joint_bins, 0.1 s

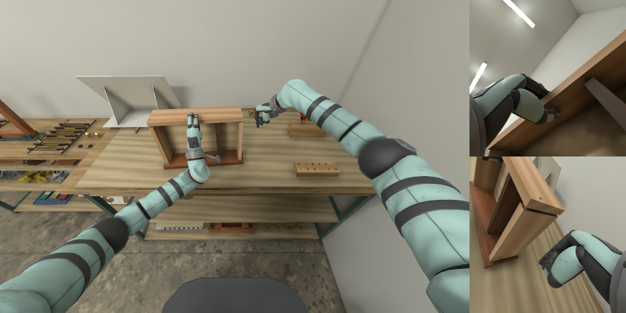R joints 77 34 -51 56 98 -67 12, 668 -98 190, 0 9 -100, 78 62 6, 0, tips 18 37 68, 15 40 104, 5 37 63. L joints 42 23 -45 75 -78 -80 152, 627 140 248, 99 7 16, 16 -10 -98, 14, tips 12 -25 105, 18 -50 106, 4 -52 106. Torso joints 295. Base. Head 0 42. Camera 116 0 584, 69 0 -72, 0 -100 0

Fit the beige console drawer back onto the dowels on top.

128 128 128 128 128 128 128 0 128 128 128 128 128 128 128 128 128 128 128 128 128 128 128 128 62 128 131 128 128 125 128 128 125 128 128 128 128 128 128 128
